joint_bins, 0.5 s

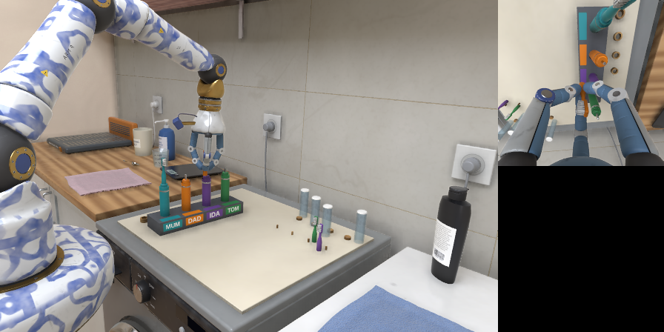R joints -36 40 -32 82 24 68 -55, 555 154 176, -6 4 -100, 57 82 0, 4, tips 0 -8 145, 11 6 146, -9 5 146. Torso joints 586. Base. Camera -27 -634 441, 66 70 -26, 73 -68 3

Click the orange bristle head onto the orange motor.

116 118 138 139 119 125 114 66 128 128 128 128 128 128 128 128 128 128 128 128 128
